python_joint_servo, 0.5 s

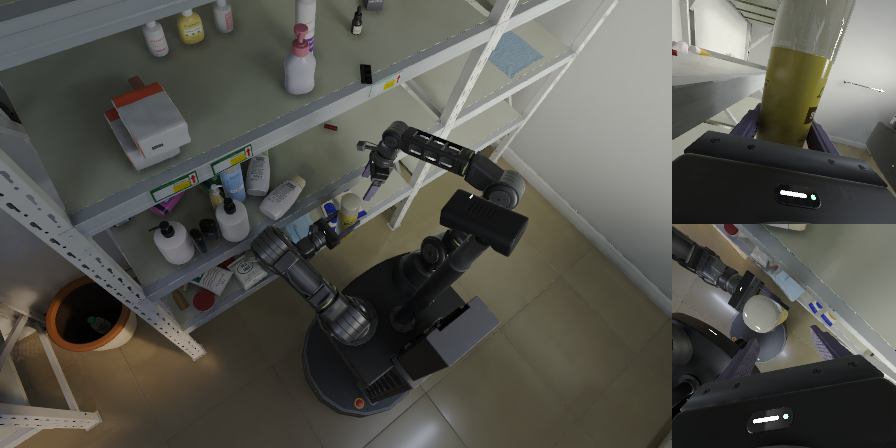R joints 9 -8 26 114 -8 73 145, 388 -135 1151, 6 17 -98, 80 -59 -5, 88. L joints 7 51 2 127 88 69 1, 386 -93 972, 7 -100 0, -100 -7 1, 65. Torso joints 593. Camera -88 498 2312, 32 -35 -88, -59 -80 10
right.servo_j([0.152, -0.136, 0.453, 1.993, -0.138, 1.271, 2.538])
right.gripper.move(0.088)
left.servo_j([0.124, 0.891, 0.031, 2.224, 1.529, 1.200, 0.009])
left.gripper.move(0.065)
torso.move(0.593)

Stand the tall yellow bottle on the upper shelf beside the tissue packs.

right.servo_j([0.275, -0.292, 0.135, 1.956, 0.131, 1.285, 2.153])
left.servo_j([0.111, 0.537, 0.059, 2.278, 1.442, 1.212, 0.327])
left.gripper.move(0.052)
